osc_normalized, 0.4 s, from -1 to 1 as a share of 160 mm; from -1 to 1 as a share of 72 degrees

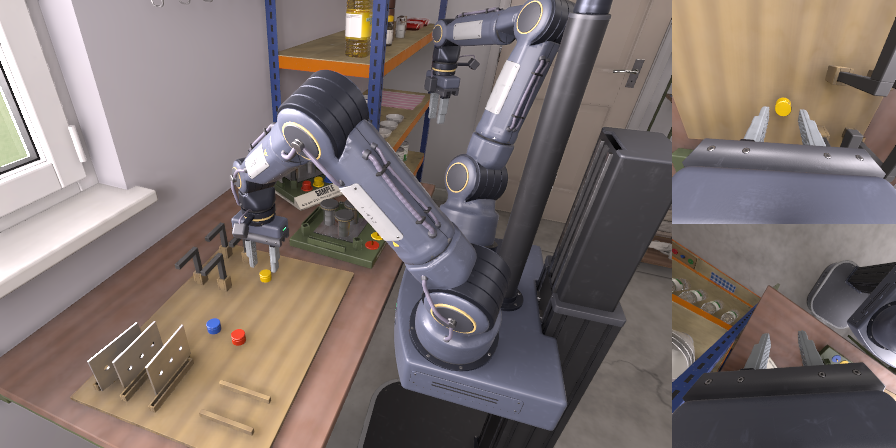R 191 -484 1114, 0 0 -100, -58 82 0, 40. L 481 83 914, 0 0 -100, 100 -1 0, 42. Base. Camera 112 713 1482, 26 -80 -54, -95 -31 2

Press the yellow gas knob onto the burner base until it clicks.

[0.000, 0.000, 0.000, 0.000, 0.000, 0.000, 0.27, -0.002, 0.002, -0.037, 0.000, 0.000, 0.000, 0.23, 0.000, 0.000, 0.000]
